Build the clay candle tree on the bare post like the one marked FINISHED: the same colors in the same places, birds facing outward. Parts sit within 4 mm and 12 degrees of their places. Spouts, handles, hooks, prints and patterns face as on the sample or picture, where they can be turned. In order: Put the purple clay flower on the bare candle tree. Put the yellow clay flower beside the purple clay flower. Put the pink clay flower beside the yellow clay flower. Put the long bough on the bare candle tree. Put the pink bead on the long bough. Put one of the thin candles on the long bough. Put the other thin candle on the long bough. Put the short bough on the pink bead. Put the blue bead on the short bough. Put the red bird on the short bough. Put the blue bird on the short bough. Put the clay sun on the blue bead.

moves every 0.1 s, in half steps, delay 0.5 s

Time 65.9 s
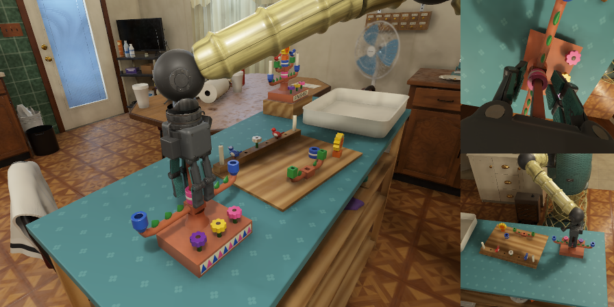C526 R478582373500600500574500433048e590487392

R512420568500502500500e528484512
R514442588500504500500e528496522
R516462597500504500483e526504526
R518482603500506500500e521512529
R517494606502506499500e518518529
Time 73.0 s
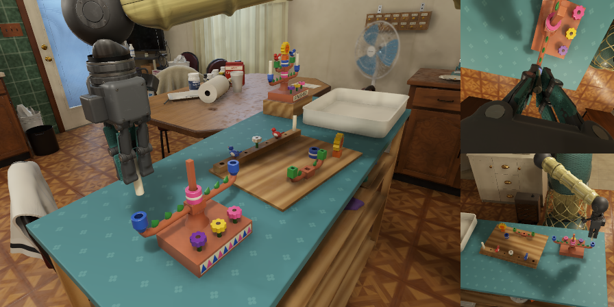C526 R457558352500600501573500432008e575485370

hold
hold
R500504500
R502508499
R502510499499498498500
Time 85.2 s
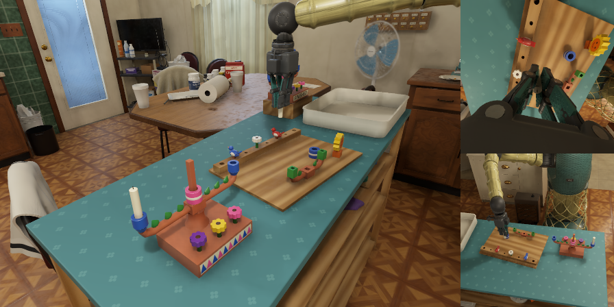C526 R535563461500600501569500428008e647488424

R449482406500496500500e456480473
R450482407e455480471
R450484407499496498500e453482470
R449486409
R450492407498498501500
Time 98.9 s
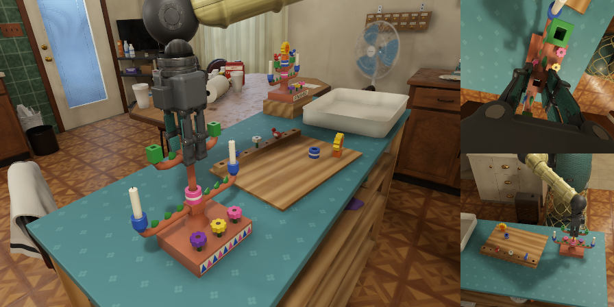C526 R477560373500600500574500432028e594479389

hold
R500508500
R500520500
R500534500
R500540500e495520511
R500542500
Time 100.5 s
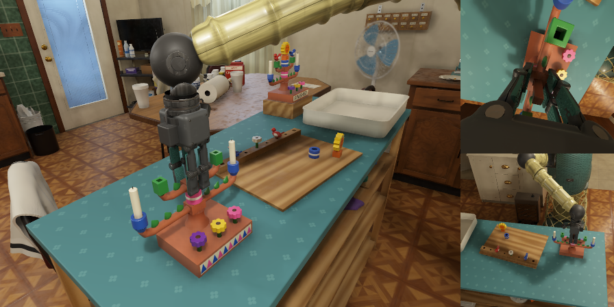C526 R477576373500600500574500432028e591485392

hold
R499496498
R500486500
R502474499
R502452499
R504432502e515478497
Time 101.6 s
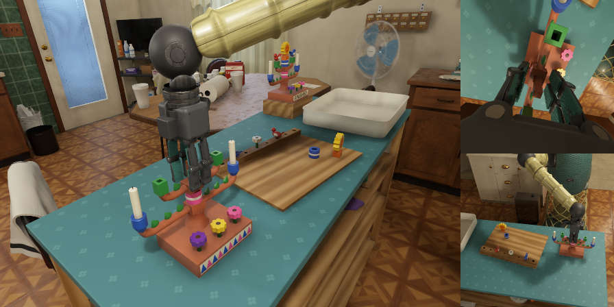C526 R477571373500600500574500432041e592483391

R574492572499512498509e576488544
R577504573499514498500e573494543
R574510572500516500500e574496541
R574518572500516500500e571502540
R574522572502516499500e570504538
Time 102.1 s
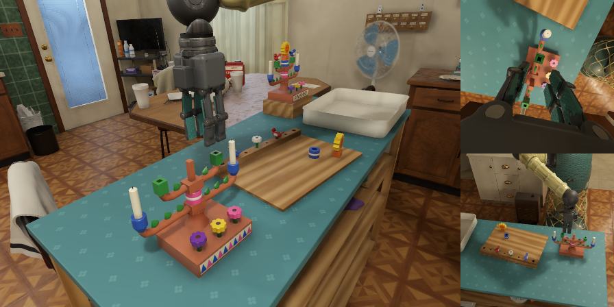C526 R489551384500600500572500431041e610474398

R573522571502516499500e567506535
R573522571499516498500e568510532
R573522571499516498500e569512531
R573524571502516499500e568514530
R573524571502516499500
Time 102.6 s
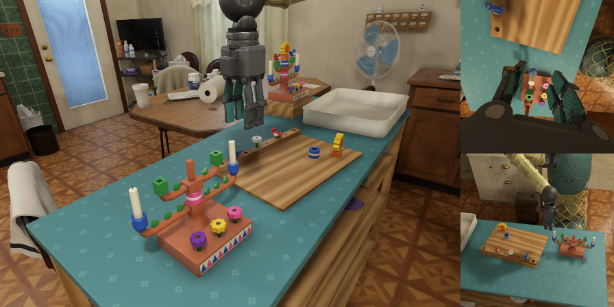C526 R510554404499600500562500422050e630474409

R573522571500516500500
R573524571500516500500e566518524
R573528571500516500500e565522525
R570534570502516499500e561526523
R567540565502516499500e557528521
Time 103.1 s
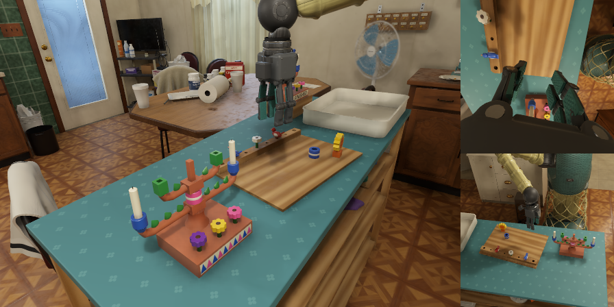C526 R530561423500600500550500413050e649477418

R564548562500514500500e551530520
R561556557500510500500e546532519
R552568549e534536520
R537574537e520536518
R521568522e505528514
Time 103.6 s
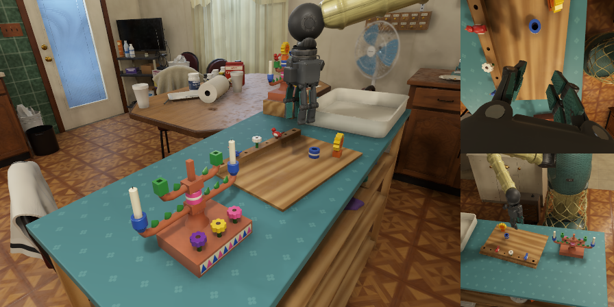C526 R548567441499600500537500407050e664481423

R510556507e497522510
R503536500e495514506
R502522499e495508504
R499510498e497504502
hold
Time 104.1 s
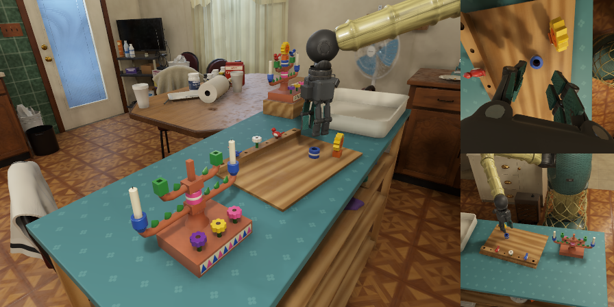C526 R562584455499600500531500405050e675491428

hold
hold
hold
hold
hold
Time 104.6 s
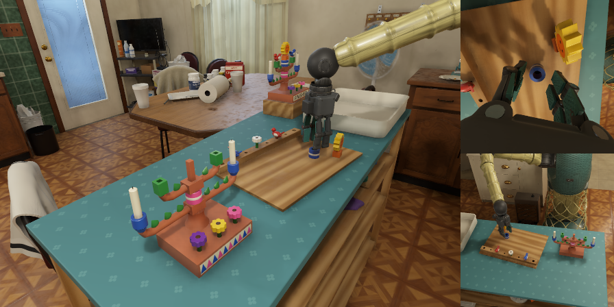C526 R564594456500600500531500405050e674494430

R500498497
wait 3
R499510498
R499524498
R499536498
R500538500500502500500
R500530500
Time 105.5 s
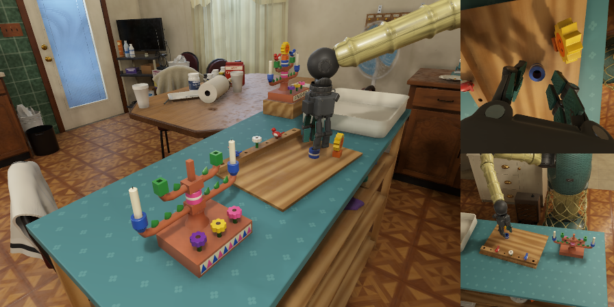C526 R564594456499600500531500405050e674494430

R500518500
hold
R500502497
R499500498500500500477
hold
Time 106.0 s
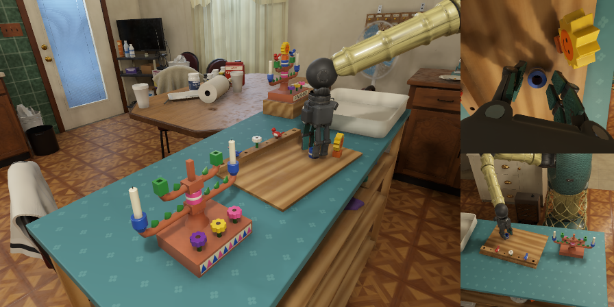C526 R564602456500600500530500405050e671496431

hold
hold
hold
R500498497500500500493
R500498497500500500504
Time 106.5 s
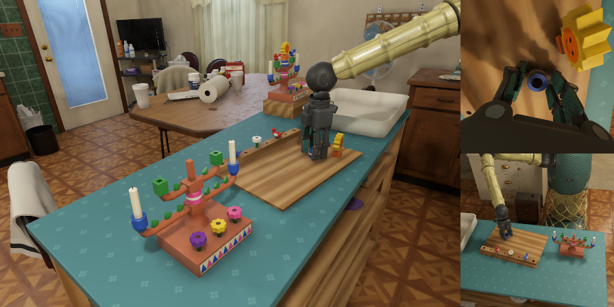C526 R564603456500600500530500405040e671497431

hold
R500498500
hold
hold
hold
R499488498
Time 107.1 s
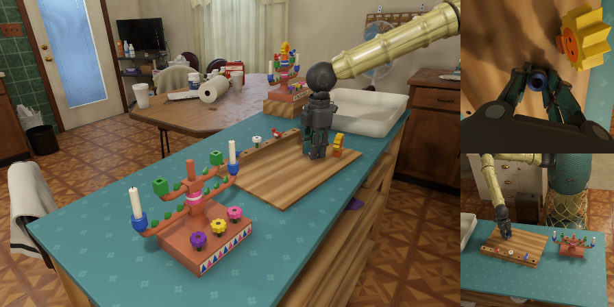C526 R564603456500600500530500405032e671497431

R499472498e509496499
R496446495e511488495
R493424490e510476490
R482406481e501464484
R472400471e490458480
R461406459e476458478
R449414450500496500500e466458477
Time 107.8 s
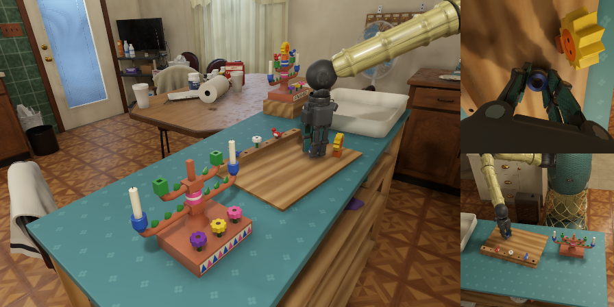C526 R564600456500600500530500405032e672496431

R442424443500492500500e455462478
R436434438500488500500e448464476
R431446432500486500500e441468476
R427454427500484500500e435472475
R426462425500482500500e432476475
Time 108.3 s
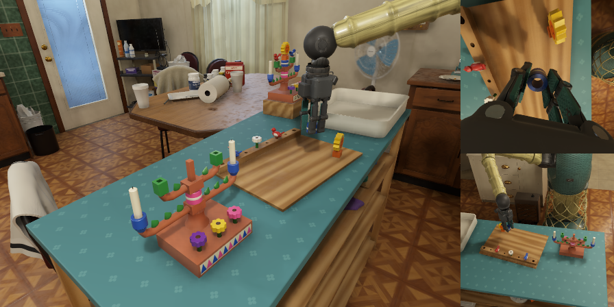C526 R556575449499600500530500405032e670485425

R423466425500482500500e431480473
R423472425500484500500e428484473
R422478423500484500500e427486471
R422480423498482501500e426488469
R422482423498482501500e427492467
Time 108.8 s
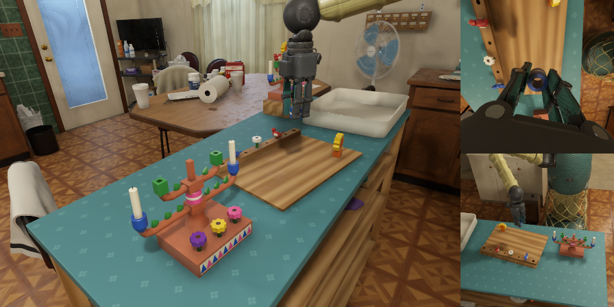C526 R538559431500600500542500409032e654476418

R422480423500482500500e425494465
R422482423501484502500e424496463
R421482421501484502500e426498459
R421482421500484500500
R421486421498484501500
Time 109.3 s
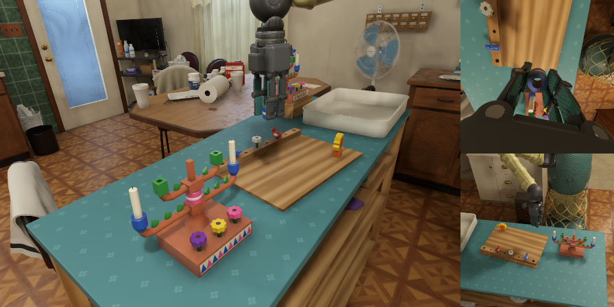C526 R519553413500600500555500416032e637473412

R422490423500484503500
R425502426501488502500e426514455
R431512432500492500500e428520458
R445530448e443522469
R467540467e464520484
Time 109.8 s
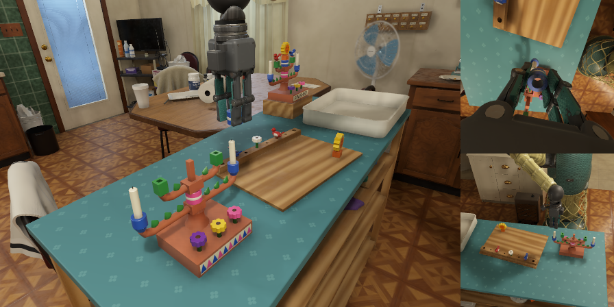C526 R496548391501600500568499427032e612472398

R487534485
R496522495
R500510500
hold
hold
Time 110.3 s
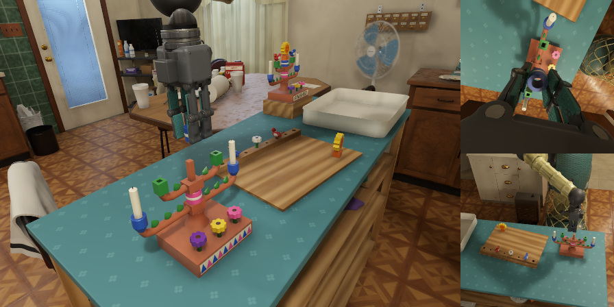C526 R478552374501600500574499433032e595477388

hold
hold
hold
R502500499
hold
R500500500
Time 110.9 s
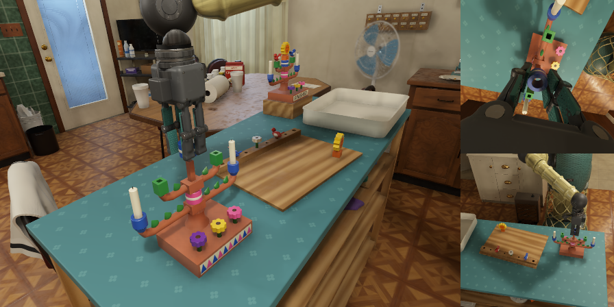C526 R477556372500600500574500433032e594478389

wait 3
R502502499
R502504499
R500506500
R501506502
R500508500
R500510500
R502512499
R502512499
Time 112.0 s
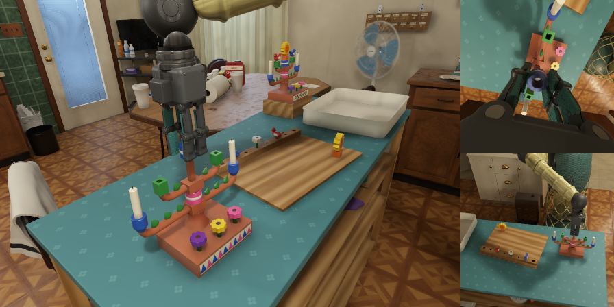C526 R477557373500600500574500433032e595478389

R500510500
R500510500
R500510500
R499510498
R499510498
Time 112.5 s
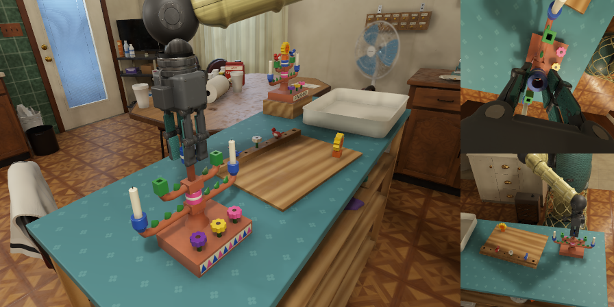C526 R477560373500600500574500433032e594479389

R500512500
R502512499
R502510499
R500510500
R500510500
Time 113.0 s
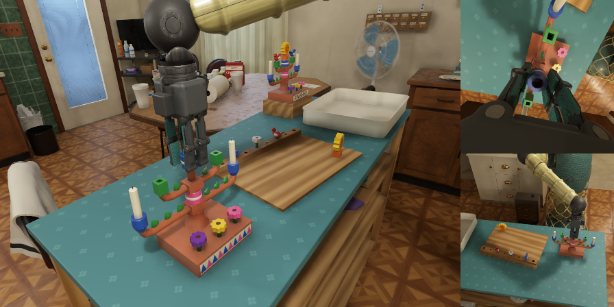C526 R477563373500600500574500433032e594480390

R500510500e499508506
R500510500e499508506
R500512500e500506503
R499512498e498504501
R500512497e498504501
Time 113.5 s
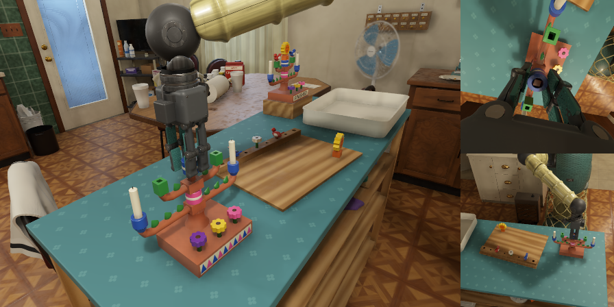C526 R477566373500600500574500433032e593481390

R502510499e500504503
hold
R500500500
hold
hold
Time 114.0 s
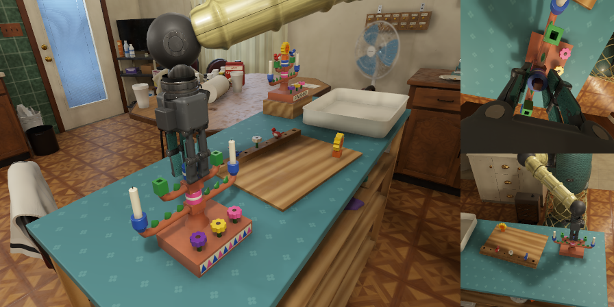C526 R477569373500600500574500433032e593483391

R500500500500500500515
hold
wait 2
R499494498
R502482499
R503462500
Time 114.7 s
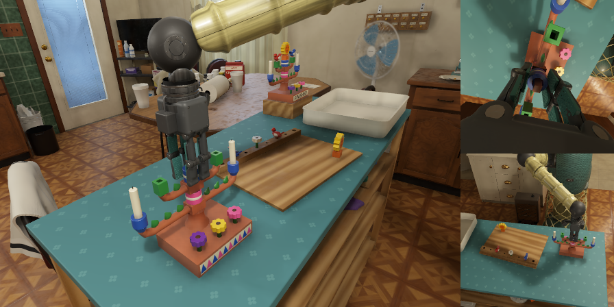C526 R477570373500600500574500433038e593483391

R502438503
R510428517
R524432544500502500500e536480516
R539450571500510500500e548486532
R546472588500520500500e553488536
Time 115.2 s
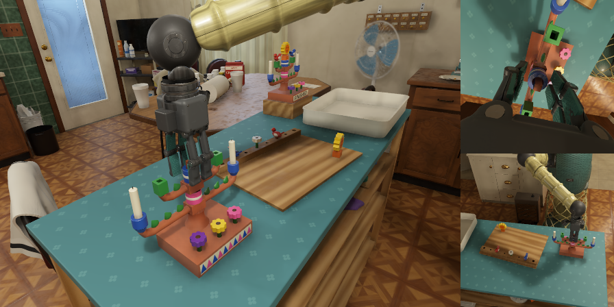C526 R477569373500600500574500433047e593482391

R546490588500528500491e549492534
R542498578500534500500e543494528
R540502572502538499500e538494525
R540508572502538499500
R537510572500538500500
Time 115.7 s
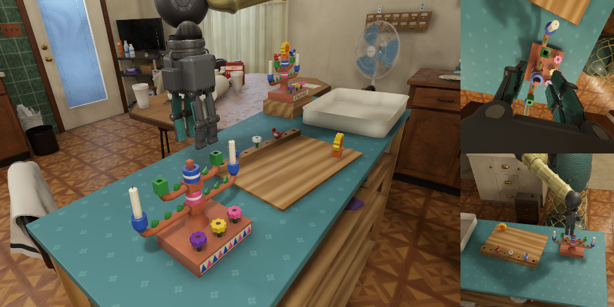C526 R482552382500600500572500430047e601476393

R537510572500538500500
R539508571500538500500
R539508571500538500500e532504521
R539510571502538499500e530508521
R537512572502538499500
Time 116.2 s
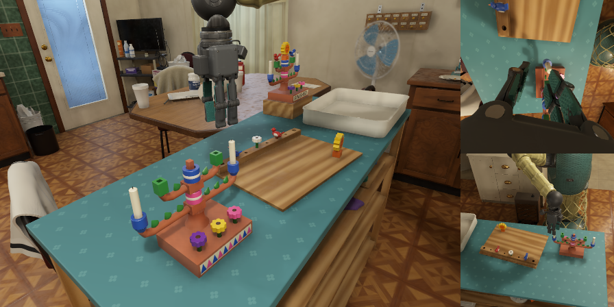C526 R494552403500600500547500412038e613475401

R536510570500536500500
R539508571500538500500
R539508571500538500500
R539510571500538500500e523508518
R539510571502538499500e523510518
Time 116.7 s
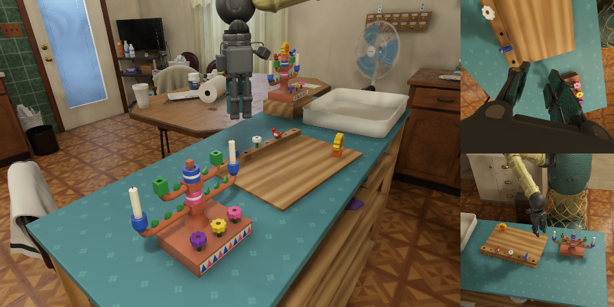C526 R506555425500600500509500400038e623475407

R539512571502538499500e519508516
R538512569500538500500e517508513
R536512570500538500500e517510513
R538516569502536499500e515512514
R538520569502536499500
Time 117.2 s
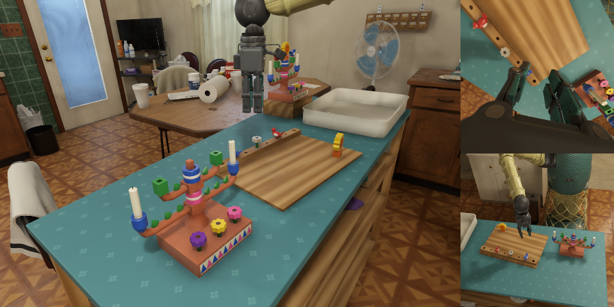C526 R515558442500600500477499403038e629476411

R539528571500536500500
R541538577500532500500
R539554575500524500500e510536525
R535570566e507544527
R524572547503504500500e504540522
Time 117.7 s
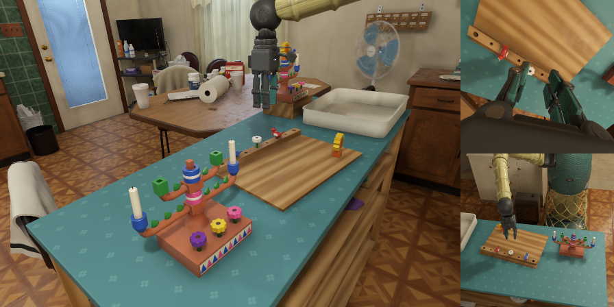C526 R525561461500600500445500417038e634479415

R512566523e499532516
R505550506
R503534500
R500516500500500500500
hold
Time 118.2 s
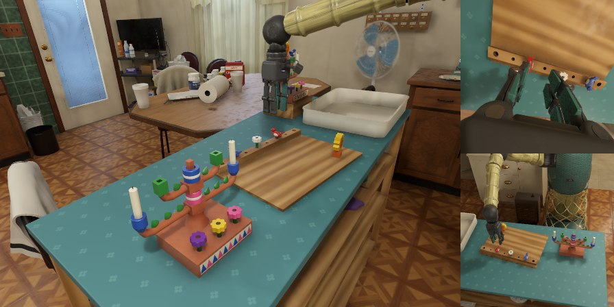C526 R536574481500600499426499432038e636487421

hold
hold
hold
R500514500
R500530500
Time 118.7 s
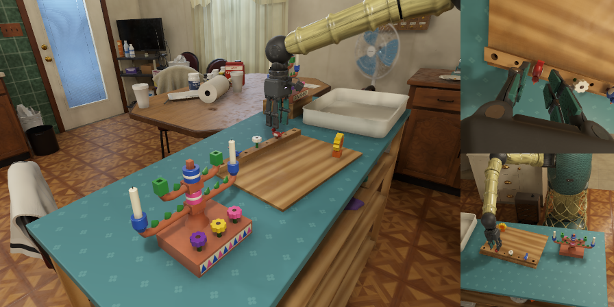C526 R538587484500600500426500433038e635493423

R500542500
R500542500
R502532499
R500520497
R499508498
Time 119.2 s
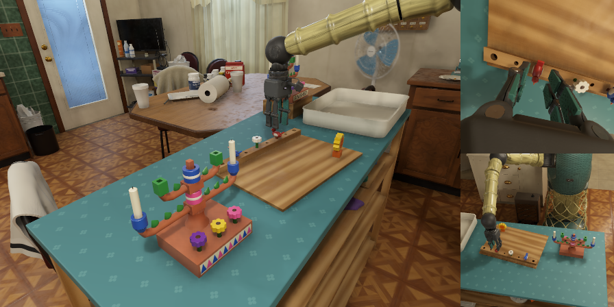C526 R538589484500600500426500433038e634494423

hold
hold
R500498500500500500478
hold
hold
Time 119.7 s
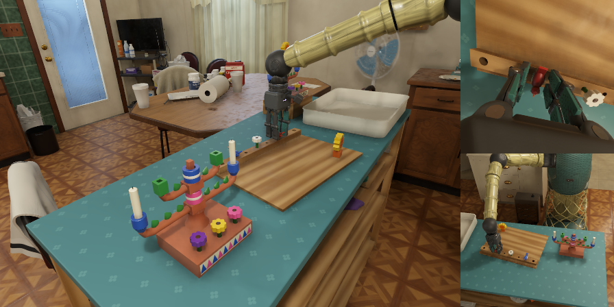C526 R538597484500600500426500433038e633497424

R500498497
hold
hold
R499498498500500500495
hold
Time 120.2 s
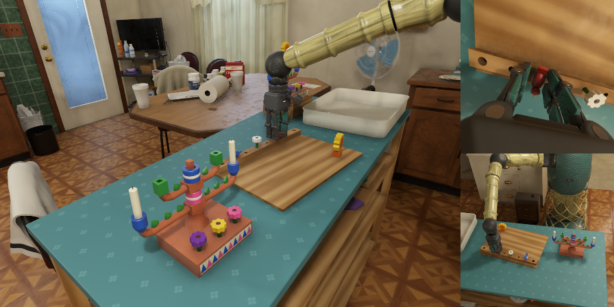C526 R538598485500600500426500433024e633497424

hold
hold
hold
hold
R500490500
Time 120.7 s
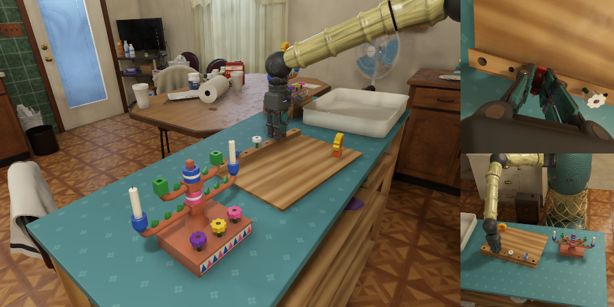C526 R538598484500600500426500433019e633497424

R502482499
R500474497e508494501
R500470497
R498456497
R495442489
R483426470
R473422448500496500500
R460432430500488500500e492460476
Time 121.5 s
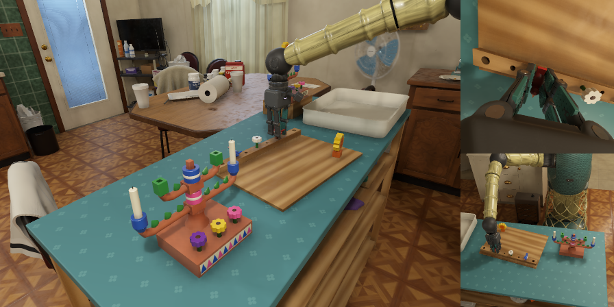C526 R538594484500600500426500433019e635496424

R453446418499480498500e488468477
R452460416499472498500e484474477
R453468418500466500500e483478480
R453472418500462500500e483484483
R455476417500462500500
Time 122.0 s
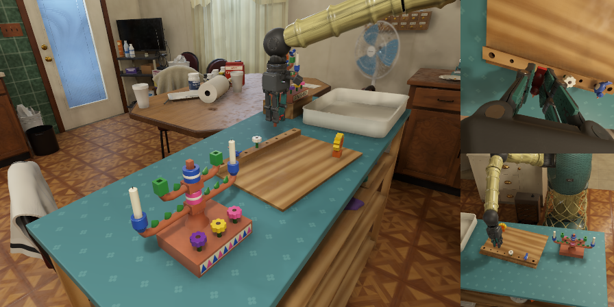C526 R535579479500600500427500432019e635488420

R453478418500462500500
R453478418498462501500
R454478420498462501500e476492483
R454480420500464500500e473496483
R454480420500464500500
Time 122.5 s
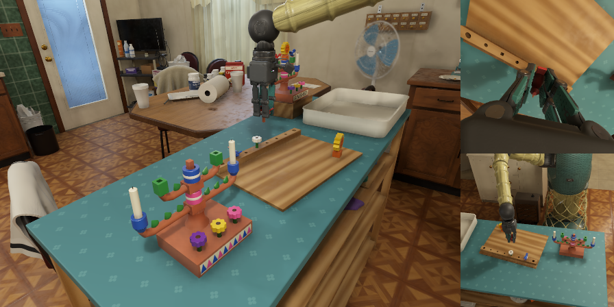C526 R522568457500600500447500415019e631480415

R453480418500462500500
R453478418500462500500
R453478418500462500500e465498479
R453480418498464501500
R454480420498464501500
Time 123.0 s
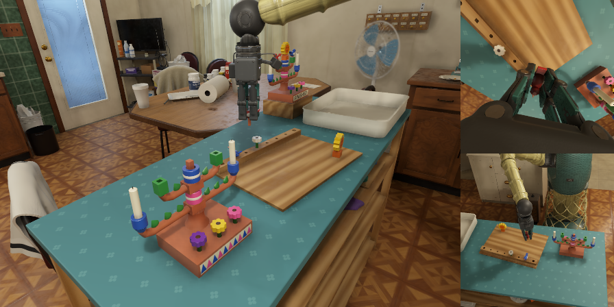C526 R508562433500600500483500401019e622477408

R454478420500462500500
R453478418500462500500e460502472
R453480418500464500500e460506475
R455482421498464501500
R454480420498462501500
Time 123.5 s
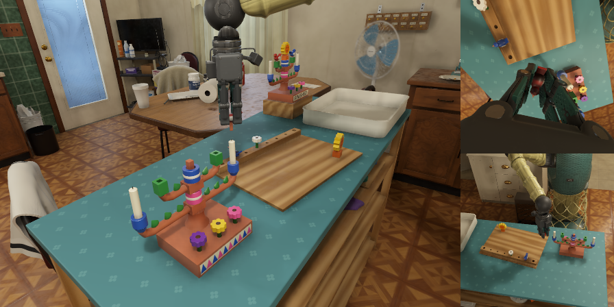C526 R497557414500600500515500401019e614475402

R453478418500462500500
R451482412500466500500e451508459
R450488410500470500500e450512457
R450500413500478500500e447514454
R452508416501486502500e450512455
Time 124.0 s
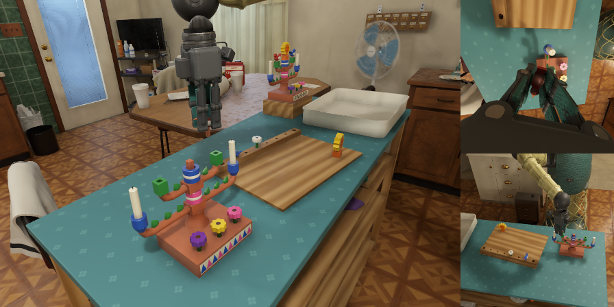C526 R484551392500600500548500412019e603476395

R463524435e462514468
R479536461498498501500e474514482
R491534484e488514497
R498524497
hold
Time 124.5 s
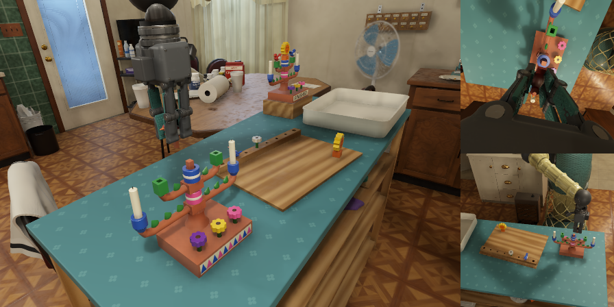C526 R469548367500600500572500431019e587478380

hold
hold
hold
R500502500
R502504499
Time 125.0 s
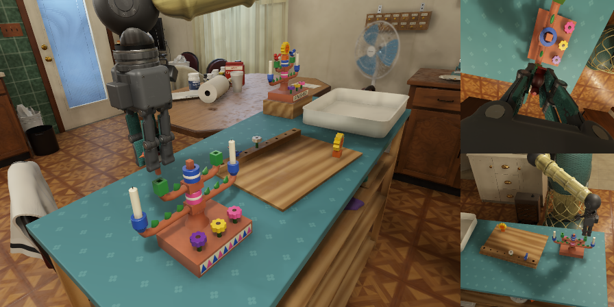C526 R465555360500600500573500432019e583481378

R502506499500502500500
R502506499
R502506499502502499500
R500508500
R500510500
R500512500
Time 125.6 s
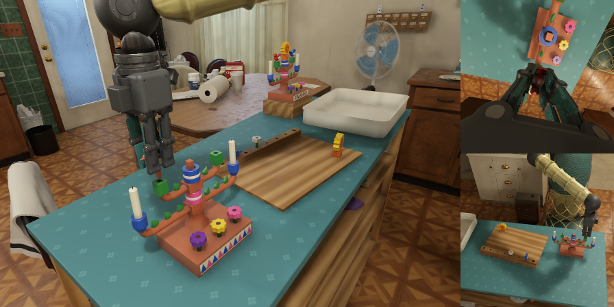C526 R465556360500600500573500432019e583481378

R500510500
R500510500
R500514500500500500500
R500516500
R500510500
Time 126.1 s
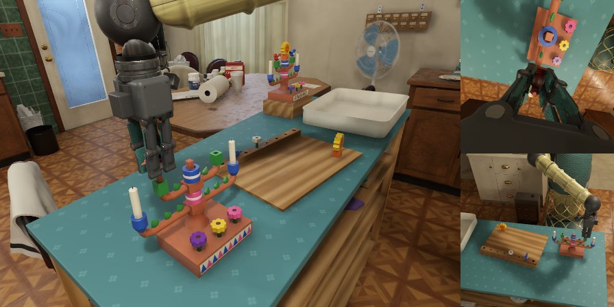C526 R465558360500600500572500431019e582482378

R502508499
R502506499
R500504500
hold
hold
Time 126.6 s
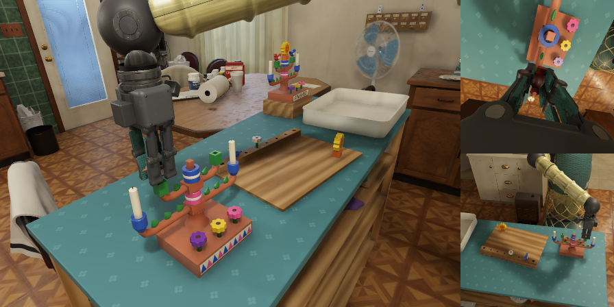C526 R465562360500600500572500431019e582483379

R500500500500500500516
hold
hold
hold
R502496499
